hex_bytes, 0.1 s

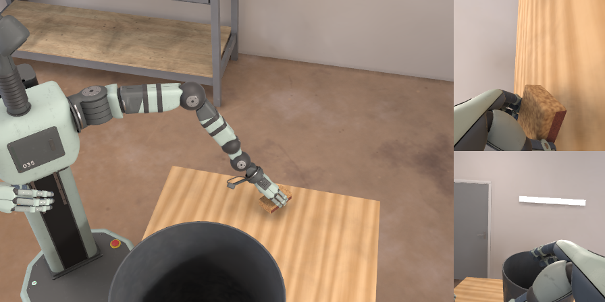R -428 910 745, 60 59 55, 79 -32 -52, 81, tips 13 -10 103, 18 89 104, 3 90 105, -11 90 102. L 158 1496 1188, 39 89 24, -63 7 77, 56, tips 15 -7 105, 17 -75 106, 3 -75 105, -11 -75 102. Camera 1552, -1 72 69, 100 1 0

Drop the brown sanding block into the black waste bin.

8007FF8008008008000008008008008008008008008008008008008008287B26F882082A82A7ED7F384C8187FE7D97FF8077E7800800800800
